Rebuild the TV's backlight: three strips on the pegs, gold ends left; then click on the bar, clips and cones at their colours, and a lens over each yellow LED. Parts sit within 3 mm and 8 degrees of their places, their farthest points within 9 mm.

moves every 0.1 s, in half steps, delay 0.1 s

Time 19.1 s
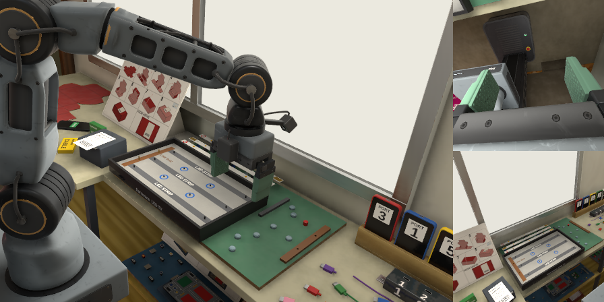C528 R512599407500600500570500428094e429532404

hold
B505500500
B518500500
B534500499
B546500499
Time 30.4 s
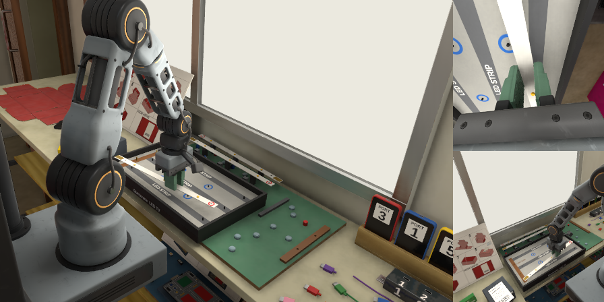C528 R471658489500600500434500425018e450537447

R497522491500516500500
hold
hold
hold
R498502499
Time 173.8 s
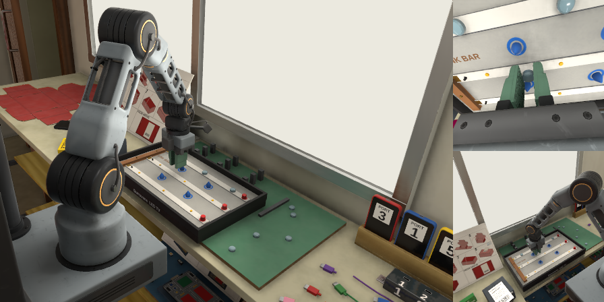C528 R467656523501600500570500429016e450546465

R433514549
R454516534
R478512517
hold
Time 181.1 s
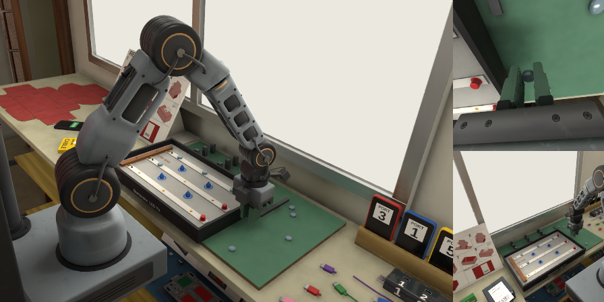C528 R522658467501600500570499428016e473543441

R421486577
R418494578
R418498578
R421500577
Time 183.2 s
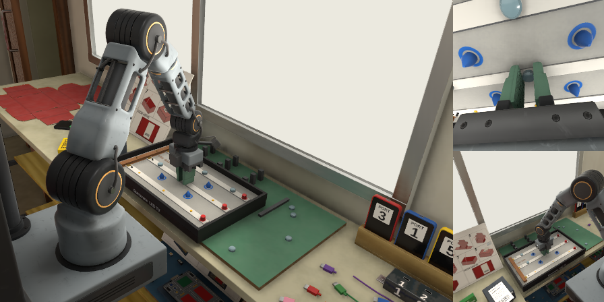C528 R478663509500600500570500428016e456546462

R502522501
R502524501
R500520500500498500510
R500510500500498500507
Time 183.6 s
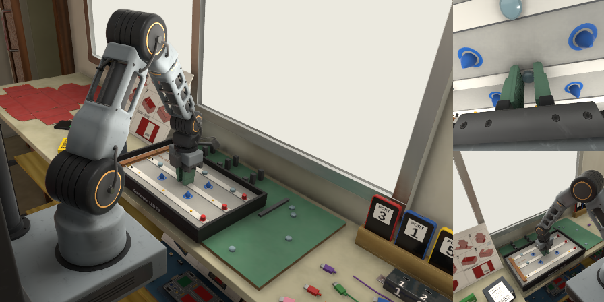C528 R478663509500600501570500428017e456546462

R500502500
R500500500
R500500500500500500500
hold
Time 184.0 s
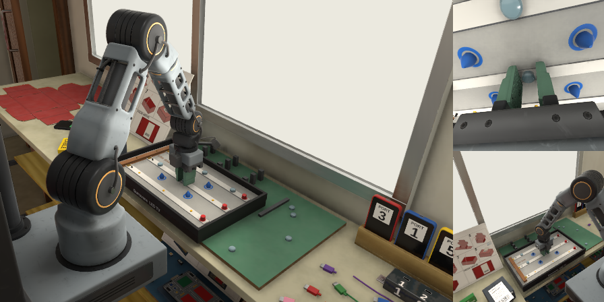C528 R478663509500600500570500429024e456546462

hold
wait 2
R503482497
R507464490
R521458465
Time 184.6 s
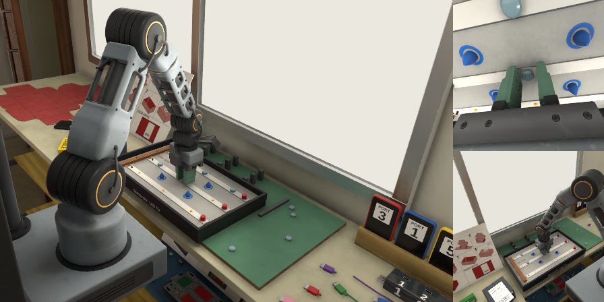C528 R479660508500600500570500429024e455544459

R535464437
R546476416
R551488407
R554496401
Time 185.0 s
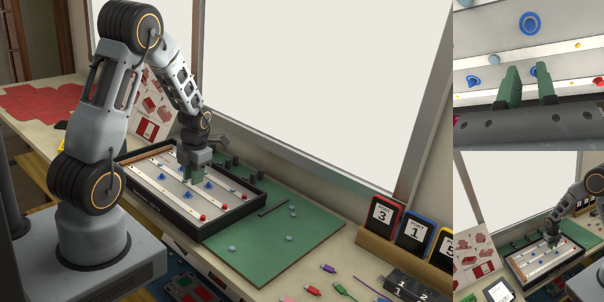C528 R488654492500600501570500429024e456539448

R555498400
R554500401
R554500401
R556502402
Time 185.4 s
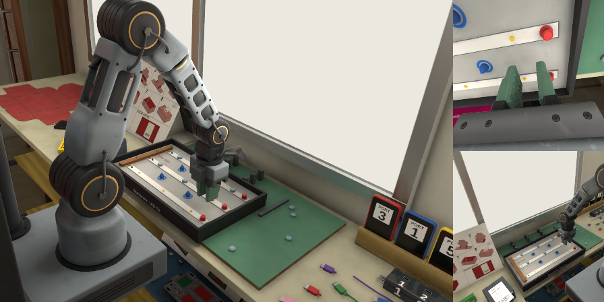C528 R499654472500600501570501429024e459536439

R557502400
R554504401
R551508405
R541514425
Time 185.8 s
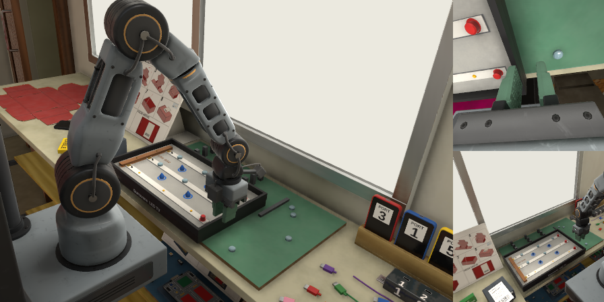C528 R510655451500600501570501429024e463536431

R529516450
R516512475
hold
hold
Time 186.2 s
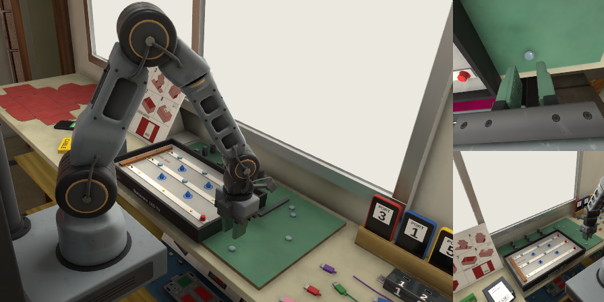C528 R514657444500600500570500429024e467538430

R500500500
R500504500
R500520500
R498538499
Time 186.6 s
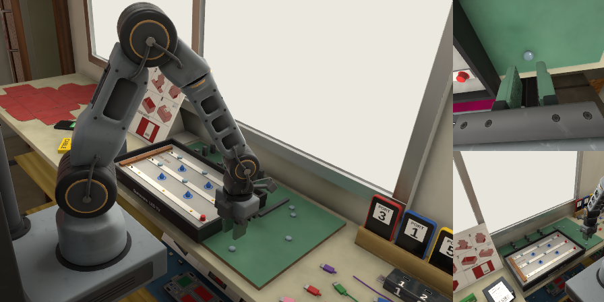C528 R514658444500600500570500429024e468538430

R498552499
R500554500
R500542500
R500526500
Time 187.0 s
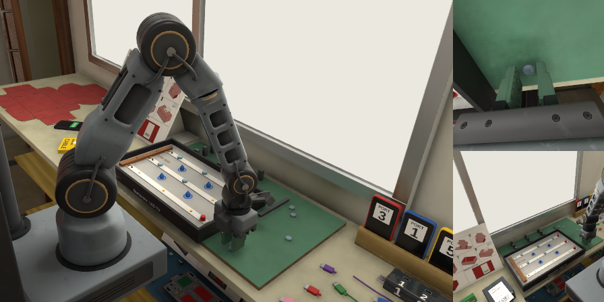C528 R514669444500600500570500429024e477543433

R500512500
hold
hold
R500500500500500500476
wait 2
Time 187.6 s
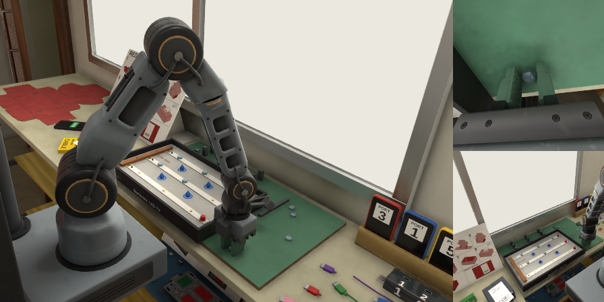C528 R514670444500600500570500429024e478544433

hold
hold
hold
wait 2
R499480502
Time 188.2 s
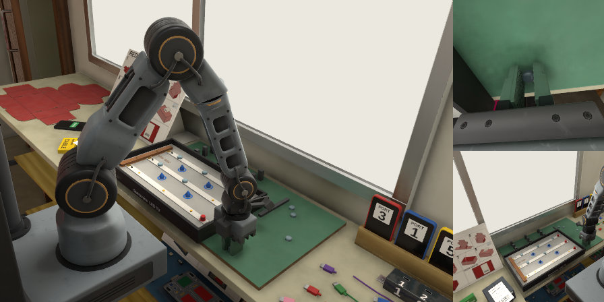C528 R514670444500600500570500429016e478544433

R498460506
R491444524
R483440549
R476452574
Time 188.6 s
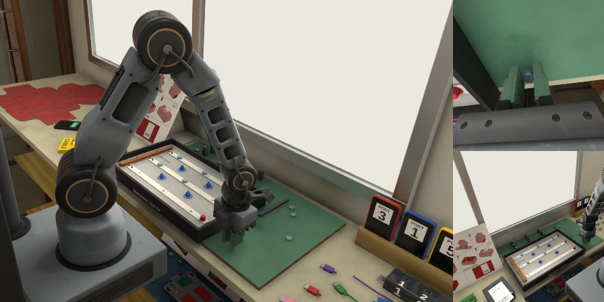C528 R513662448501600500570500429016e469539433

R471468591
R469486597
R468496601
R466504600
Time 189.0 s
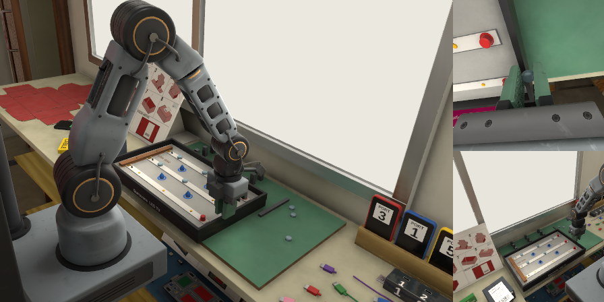C528 R507655467501600500570499429016e463538440

R468508595
R476514574
R485518550
R493514525
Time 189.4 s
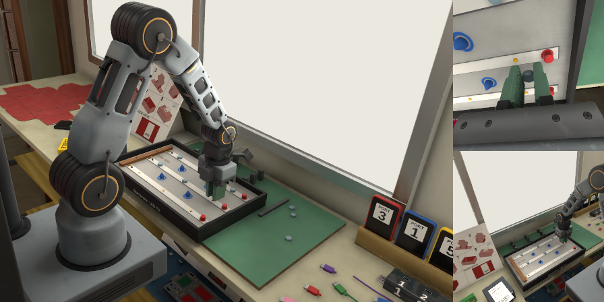C528 R501657484500600500570499429016e464541448

hold
hold
hold
R502512501
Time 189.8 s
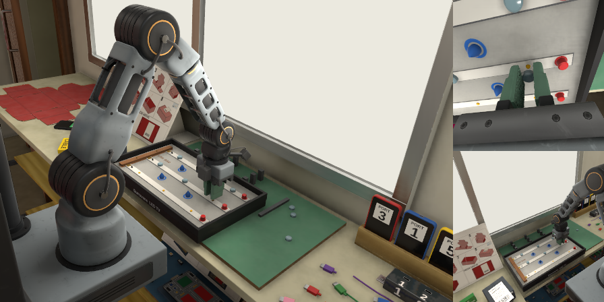C528 R500659486500600500570500429016e464541449

R501522502
R501522502
R500514500
R500514500
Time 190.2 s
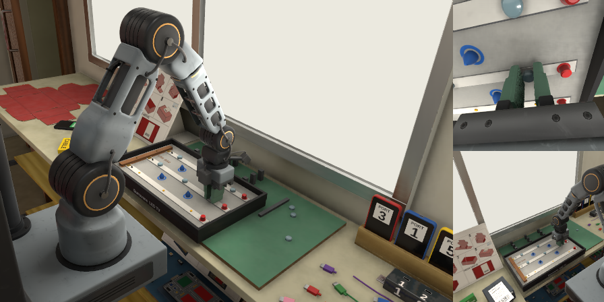C528 R500663486500600500570500429016e466543451

R500516500
R500518500
R502522501
R502524501
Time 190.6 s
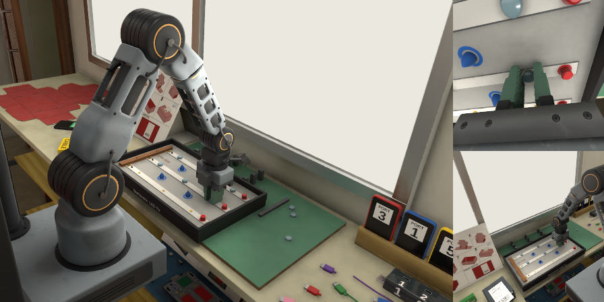C528 R500663486500600500570500429017e467544451

R500520500498500499510
R500512500498500499508
R500502500
R500500500
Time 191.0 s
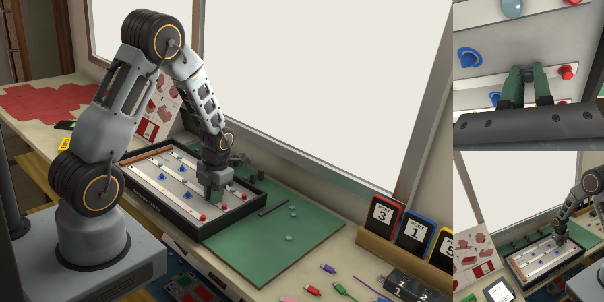C528 R500663486500600500570499429021e466544451

hold
R500500500
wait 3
R500486500
R499472502
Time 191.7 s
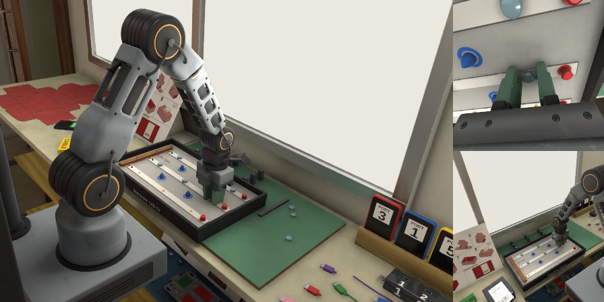C528 R500663486501600499570499429024e466543451

R491472510
R483484516
R485502516
R489516509502500501500
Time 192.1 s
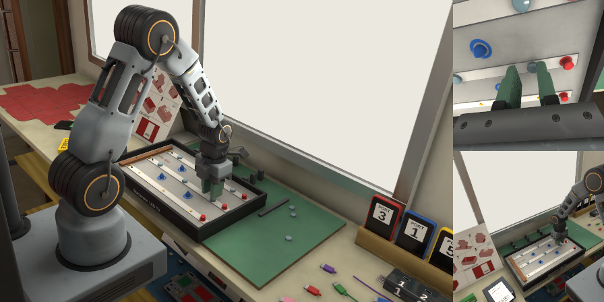C528 R498658489501600500570499429024e463542450

R495524503
R498524501
R500522500
R500530500
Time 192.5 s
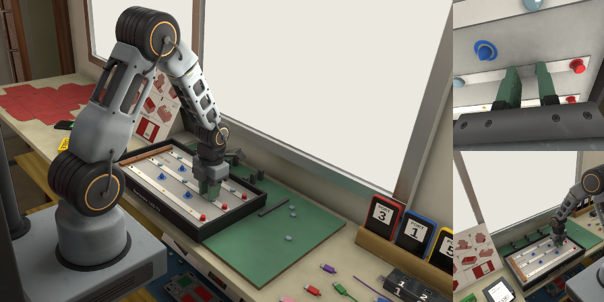C528 R497661489501600500570499429025e464543452

hold
R500528500
R500512500
R500496500501500504500
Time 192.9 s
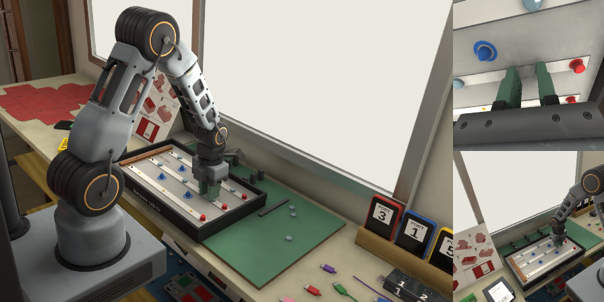C528 R497661489502600500570498429024e464543452

R500494500
hold
R500498500
hold
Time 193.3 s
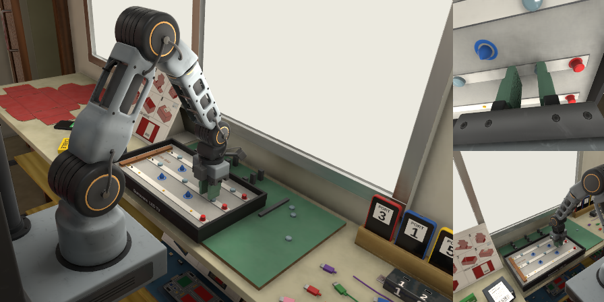C528 R497661489500600500570500429024e464542451

R500496500
R502484499
R512470493
R540468478
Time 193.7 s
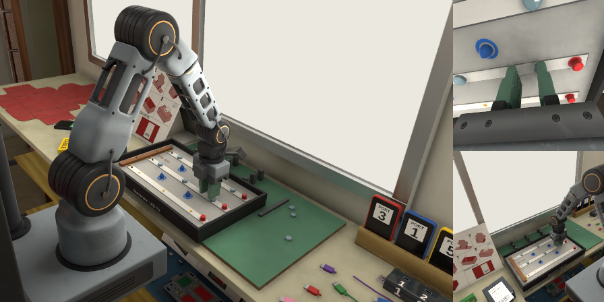C528 R498658489500600500570500429024e462541449

R566476461
R586486449
R594492444
R596496443
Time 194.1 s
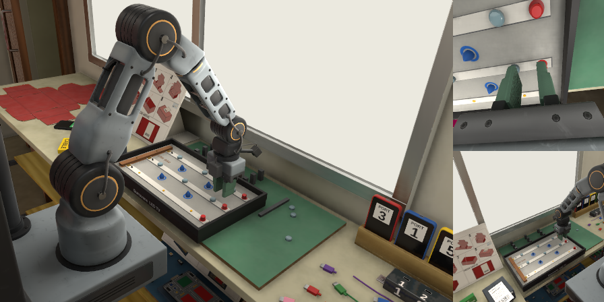C528 R512654481500600500570500429024e468541444

R597500441
R597502441
R596504443
R596506445
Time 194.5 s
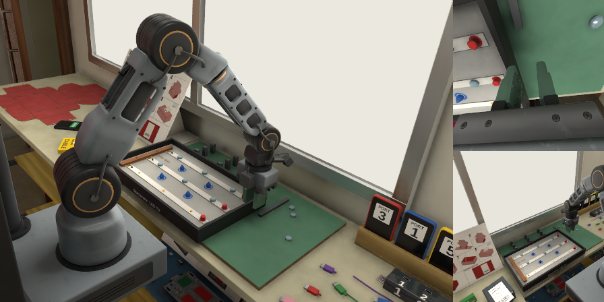C528 R533653468500600500570500429024e478546440

R591510446
R574514455
R550518471
R525512487
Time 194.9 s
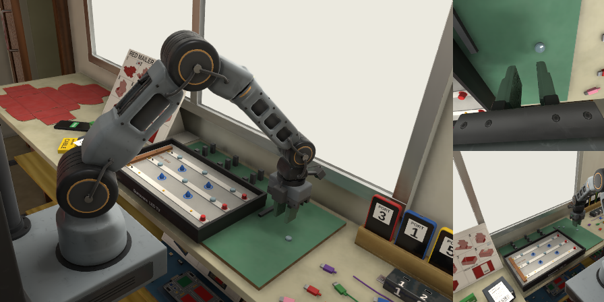C528 R550656458500600500570500429024e488552437

hold
hold
hold
R499502502
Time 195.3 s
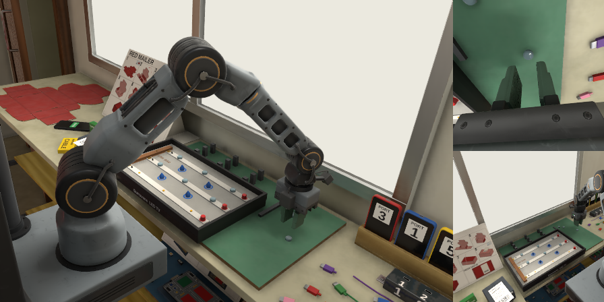C528 R551657457500600500570500429024e489553437

R500504500
R500520500
R498538499
R500552500
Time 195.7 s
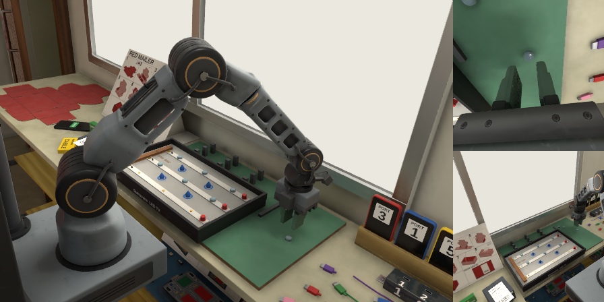C528 R551660457500600500570500429024e490555438

R500554500
R500542500
R500526500
R500512500
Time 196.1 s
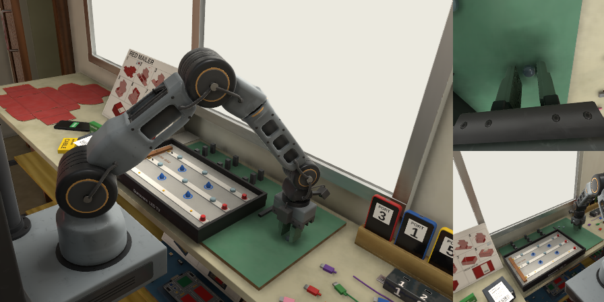C528 R551669457500600500570500429024e494559439

R500504500
hold
R500500500500500500476
hold
hold
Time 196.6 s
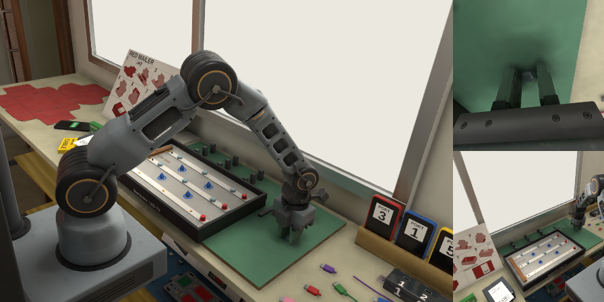C528 R551670457500600500570500429024e494560439

hold
hold
hold
hold
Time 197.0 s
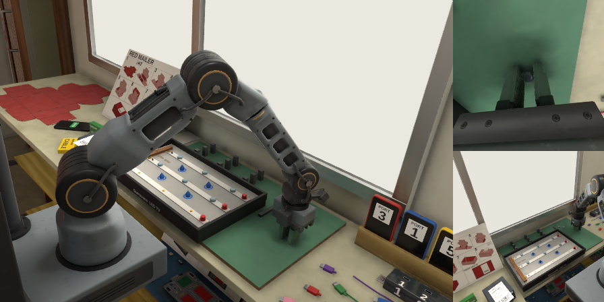C528 R551670457500600500570500429017e494560439

hold
R498480501
R493460504
R473444515
R450442529
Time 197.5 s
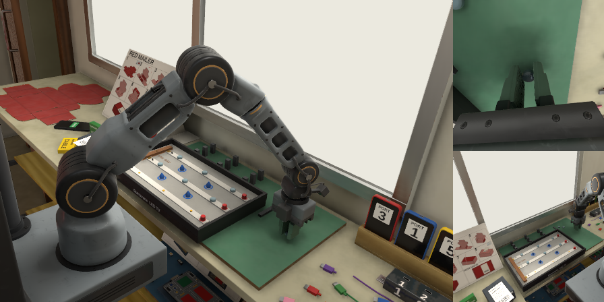C528 R549664458500600500570500429017e490555439

R427452541
R415470546
R408484550
R405492551
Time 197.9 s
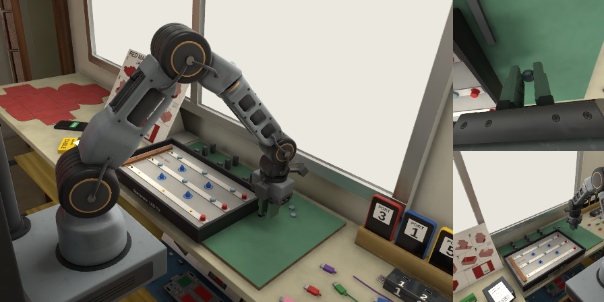C528 R532656468501600500570499429017e478546441

R405498553
R407500552
R407500552
R405500551
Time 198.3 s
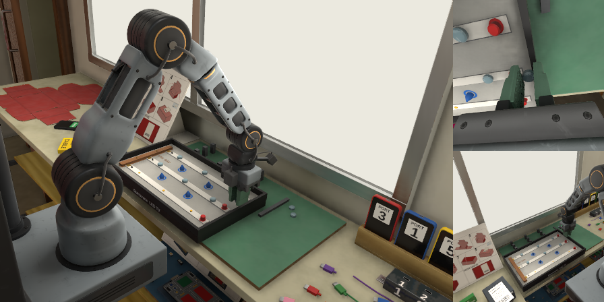C528 R512656479501600500570499429017e468541445

R407500552
R407502552
R405500553
R405500551
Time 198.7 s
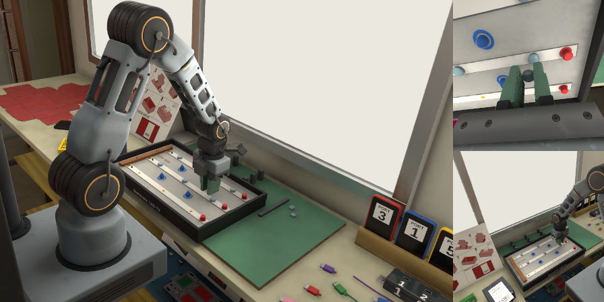C528 R493656490501600500570499429017e459539448

R407500554
R407500554
R407500552
R405500551
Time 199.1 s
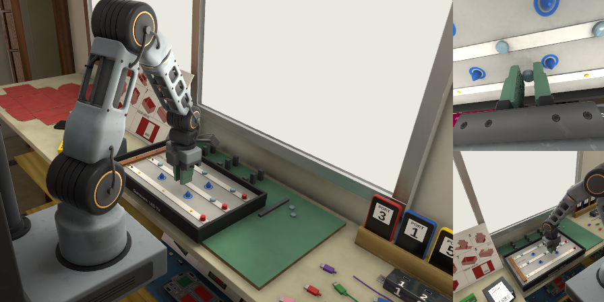C528 R473655501501600500570499429017e451539452

R405502553
R407504554
R407506554
R412508551
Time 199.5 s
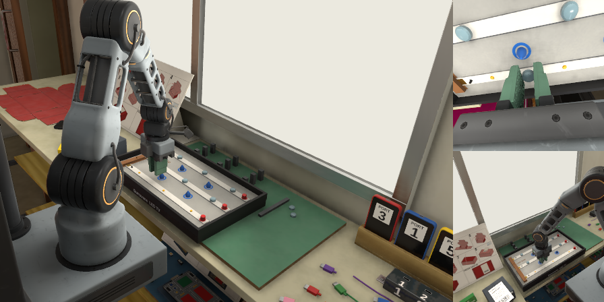C528 R453656511501600500570500429017e443541458

R430512540
R454516528
R477510514
R492504506
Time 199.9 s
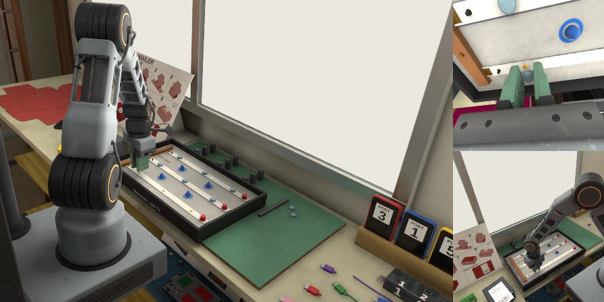C528 R442659517500600500570500429017e439543463

hold
hold
R502512501
R502522501
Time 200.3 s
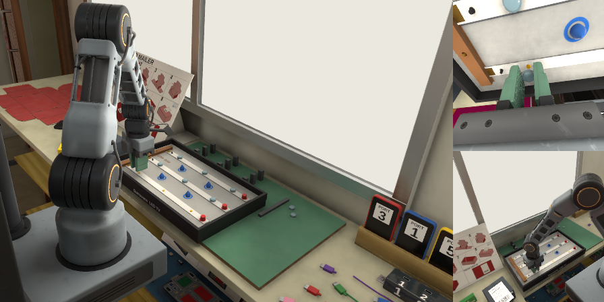C528 R442659517500600500570500429017e439544463

R501522502
R501514502
R500512500
R500516500
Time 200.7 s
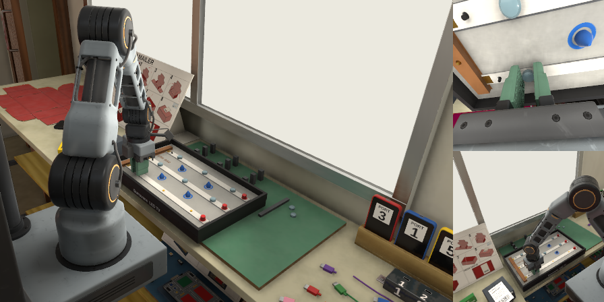C528 R442663518500600500570500429017e439545466

R500520500
R502522501
R502524501
R502520501500500500510
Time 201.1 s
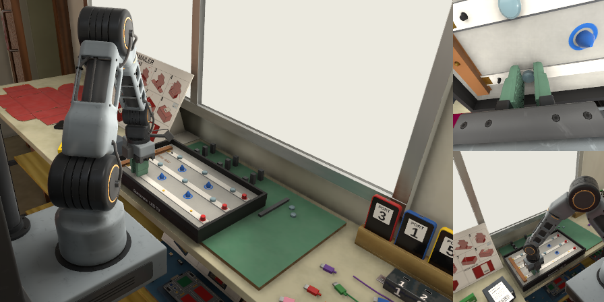C528 R442663518500600500570500429017e439546466

R502510501500500500507
R502500501
hold
hold
R500498500
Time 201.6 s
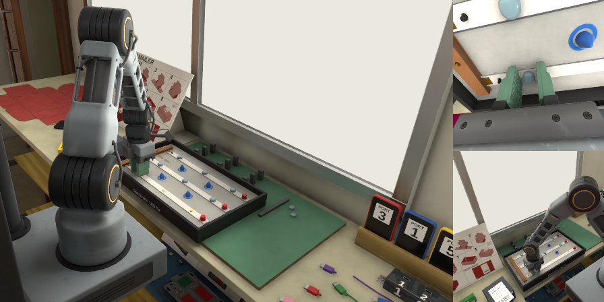C528 R442663518500600500570500429024e439546466

hold
hold
hold
R502482499
R512466495500498500500
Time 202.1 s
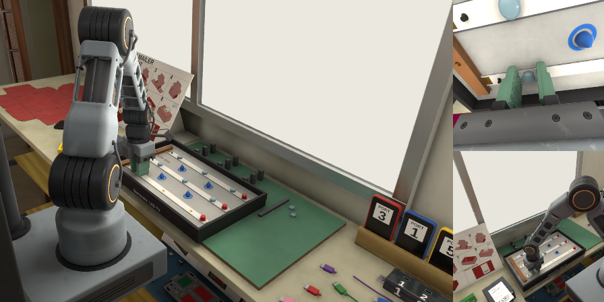C528 R442662518500600500570500429024e439545465

R539460487500496500500
R569466479500496500500
R592476473498494499500
R603486468498494499500
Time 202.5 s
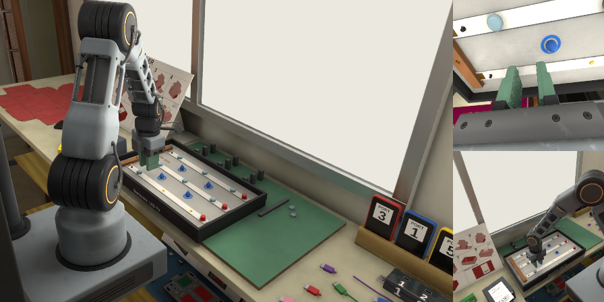C528 R455655514500600500572500431024e444541458

R608494467500494500500
R608498467501492498500
R608500466501492498500
R608500466500494500500
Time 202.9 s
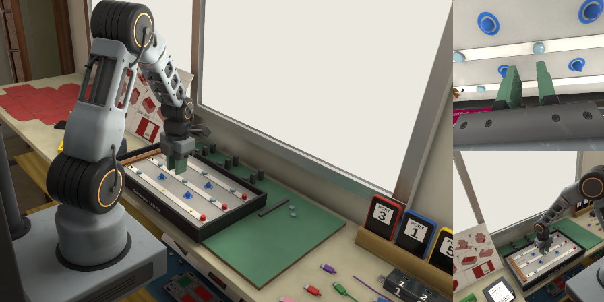C528 R477654507500600501576500435024e453541455

R608500467500494500500
R608502467499492498500
R608502467499492498500
R610502466499494498500
